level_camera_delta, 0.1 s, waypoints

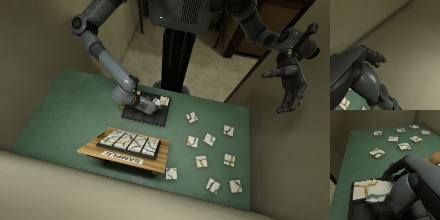R -13 761 389, 34 81 48, 75 7 -65, 31, tips 17 13 124, 26 76 125, 6 45 63, -14 43 56. L 355 377 246, -83 2 -56, -55 -24 80, 96, tips 17 13 122, 29 -106 123, 6 -107 125, -18 -107 121. Base. Camera 825, 5 91 42, 100 -5 0

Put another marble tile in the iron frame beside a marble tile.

R534505479499465501485t502512499i499488498m500500500r500500500 L501500500500500500500 B500500500
